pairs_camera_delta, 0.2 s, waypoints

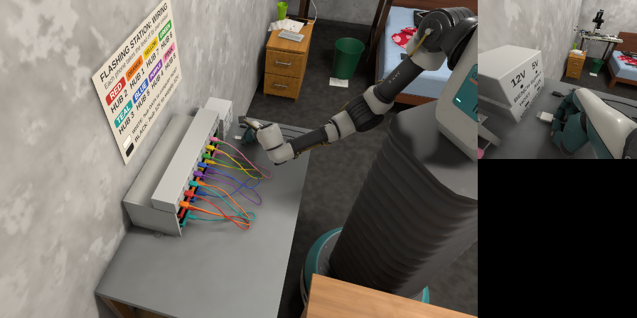R 18 -73 1341, -51 45 74, 26 -73 63, 0, tips 19 37 106, 20 52 107, 7 43 71, -10 40 63, -21 39 57. Base. Camera 1768, 0 -65 -76

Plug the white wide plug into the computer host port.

position x=+1 y=+1 z=+2 rotation rx=-0.4 ry=+0.2 rz=-0.1 grip=+1 thumb thumb_x=+0 thumb_y=+8 thumb_z=-4 index index_x=+1 index_y=-7 index_z=-5 middle middle_x=+0 middle_y=+0 middle_z=-2 ring ring_x=+0 ring_y=+1 ring_z=-1 little little_x=+0 little_y=+1 little_z=-2 | base forward=+0 left=+0 turn_left=-0.1
